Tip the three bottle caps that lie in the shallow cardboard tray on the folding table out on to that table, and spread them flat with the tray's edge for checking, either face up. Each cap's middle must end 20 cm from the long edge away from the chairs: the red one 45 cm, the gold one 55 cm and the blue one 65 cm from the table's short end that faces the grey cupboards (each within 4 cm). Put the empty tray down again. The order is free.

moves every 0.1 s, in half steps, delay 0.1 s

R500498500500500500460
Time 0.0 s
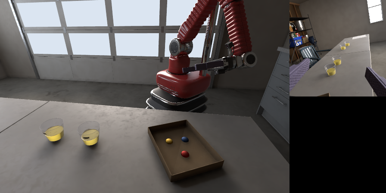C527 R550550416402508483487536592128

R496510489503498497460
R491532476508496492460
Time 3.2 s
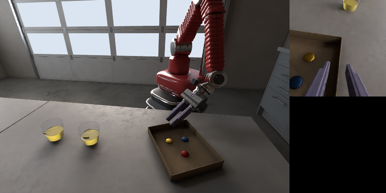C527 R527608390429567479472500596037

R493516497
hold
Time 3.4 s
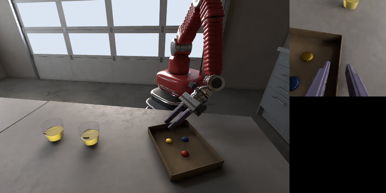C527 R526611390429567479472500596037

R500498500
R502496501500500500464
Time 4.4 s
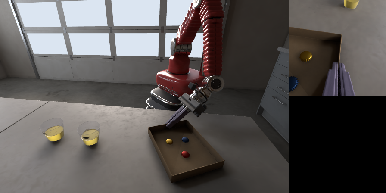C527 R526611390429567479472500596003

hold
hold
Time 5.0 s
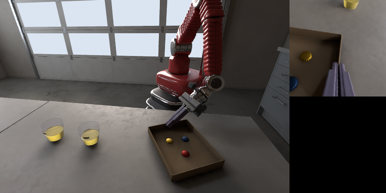C527 R526610390429567479471500596002

R488432517503512493500
R480428526507520488500
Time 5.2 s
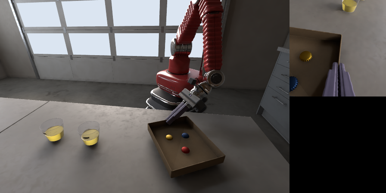C527 R525604390430568481473499596002

R476434535512526483500
R478446536516526479500
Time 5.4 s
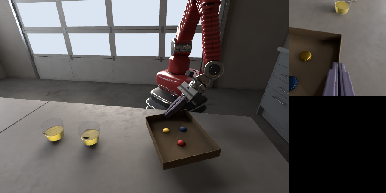C527 R523597393432572488480498598002

R482452531517522472500
R488458527517518471500
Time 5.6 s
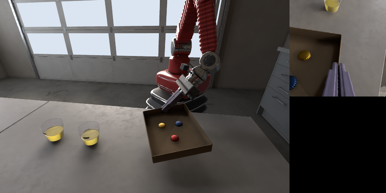C527 R521592397437578498489493599002

R491458525516516468500
R496460520516514468500
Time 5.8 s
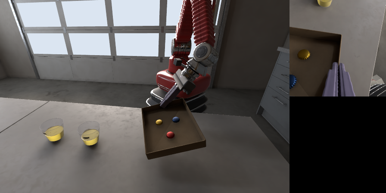C527 R520588400446584507493488599002

R495458517515512467500
R497460516515510467500
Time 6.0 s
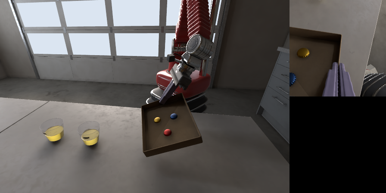C527 R519584401457589514496483598002

R500460515514510464500
R502462514514508464500
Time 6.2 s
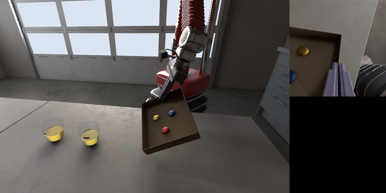C527 R519580403468593520497478598002

R501464513513508466500
R501470512511506470500
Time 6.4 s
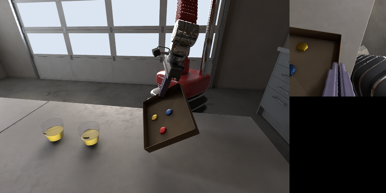C527 R519577404480595525497474597002

R501476507509506475500
R500486504504504486500
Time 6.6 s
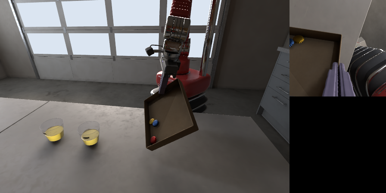C527 R519574406491595529496471596002

hold
R502498501
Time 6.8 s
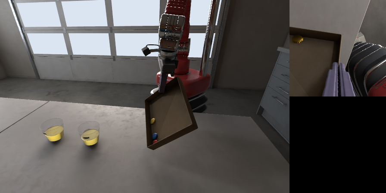C527 R519573406495595530497470595002

hold
hold
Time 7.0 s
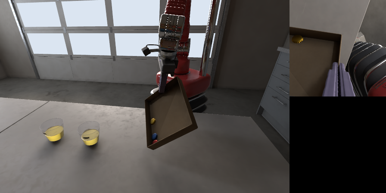C527 R519573406495595530497470595002

R494504504495504491500
R488512508488508482500
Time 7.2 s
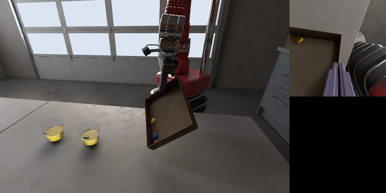C527 R519573406495595530497470595002

R484520512483512475500
R485524513481514474500
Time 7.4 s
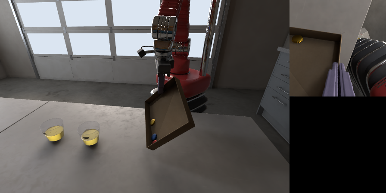C527 R518575407504597525498475597002

R487526514480516471500
R490528513479518473500
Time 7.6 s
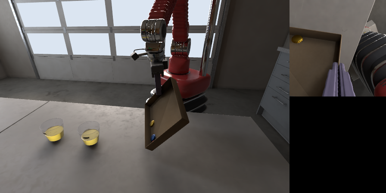C527 R516578408514597519501481598002

R494528513479522473500
R497526512481522474500
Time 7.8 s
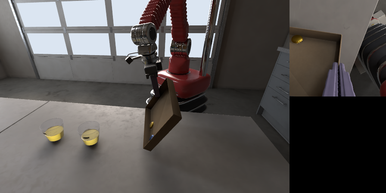C527 R516581409524596510506488599002

R496524509481522474500
R496524509483522473500
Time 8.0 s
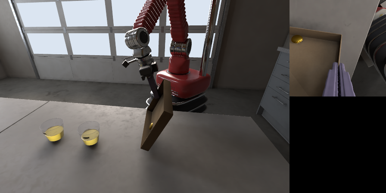C527 R515584410534594502513494599002

R497520507484522471500
R495516507485520469500
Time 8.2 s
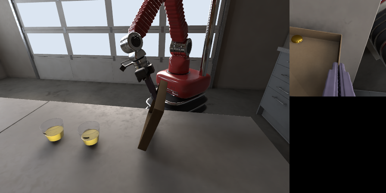C527 R515586411543590493520497598002

R491510505487518470500
R489506506488516468500
